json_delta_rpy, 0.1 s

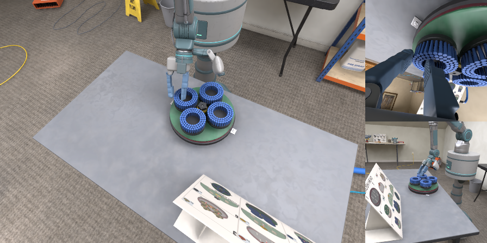R 490 149 88, 53 22 -82, -39 92 -1, 30. Base. Camera 871 437 694, -41 -31 -86, -54 84 -5

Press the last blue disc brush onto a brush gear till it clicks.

{"arm": {"grip": 0.47}}
